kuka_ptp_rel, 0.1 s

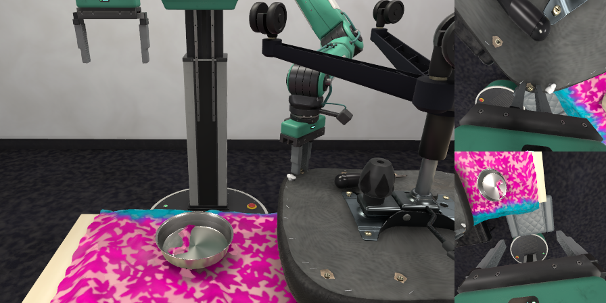R joints 75 29 -76 87 77 -95 56, 645 -132 347, 0 0 -100, 0 -100 0, 110. L joints 34 29 -44 76 42 -87 -107, 619 268 86, 0 0 -100, 70 -72 0, 22. Torso joints 805. Camera 1384 100 465, -91 -1 -41, -1 100 0

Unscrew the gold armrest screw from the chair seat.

L: PTP_REL {A1 0.97, A2 1.09, A3 -2.45, A4 0.45, A5 1.40, A6 1.33, A7 -10.87}
